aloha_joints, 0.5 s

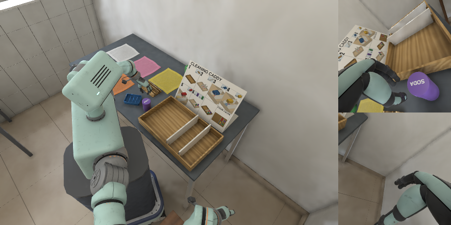R joints -41 94 33 126 81 -53 52, 364 -425 1003, 0 0 -100, 100 0 0, 81, tips 13 -10 103, 18 89 104, 3 90 105. L joints -35 62 27 131 100 -68 -3, 277 388 937, 0 -1 -100, -83 56 -1, 24, tips 12 -21 104, 18 -58 105, 3 -58 106. Torso joints 288. Base. Camera 133 -517 1858, 20 59 -78, 95 -32 0
[-0.606, 1.086, 0.477, 2.286, 1.749, -1.181, -0.061, 0.30, 0.012, -0.021, 0.104, 0.018, -0.058, 0.105, 0.003, -0.058, 0.106, -0.711, 1.635, 0.571, 2.201, 1.419, -0.925, 0.916, 1.00, 0.013, -0.010, 0.103, 0.018, 0.089, 0.104, 0.003, 0.090, 0.105, 0.288, 0.000, 0.000, 0.000]

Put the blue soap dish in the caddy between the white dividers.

[-0.713, 0.944, 0.531, 2.168, 1.776, -1.168, -0.287, 0.30, 0.012, -0.021, 0.104, 0.018, -0.057, 0.105, 0.003, -0.058, 0.106, -0.710, 1.638, 0.566, 2.200, 1.414, -0.921, 0.919, 1.00, 0.013, -0.010, 0.103, 0.018, 0.089, 0.104, 0.003, 0.090, 0.105, 0.289, 0.000, 0.000, 0.000]
